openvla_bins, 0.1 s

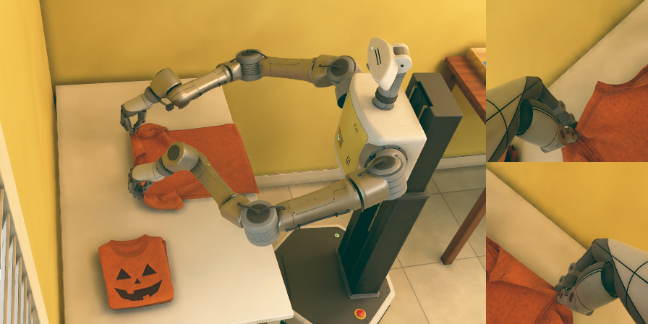R -402 -116 2152, -22 69 69, -92 8 -38, 0, tips 17 43 134, 26 53 135, 8 51 135, -11 52 132. L -339 94 1966, -22 67 71, 97 12 19, 0, tips 17 -42 135, 26 -54 136, 4 -50 135, -11 -51 132. Base. Camera 2365, 12 -68 -72

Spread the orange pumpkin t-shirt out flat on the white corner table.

128 128 128 128 128 128 0 128 128 128 128 128 128 128 128 128 128 128 128 128 128 128 128 128 128 0 128 128 127 128 128 128 128 128 128 128 128 128 128 128 128
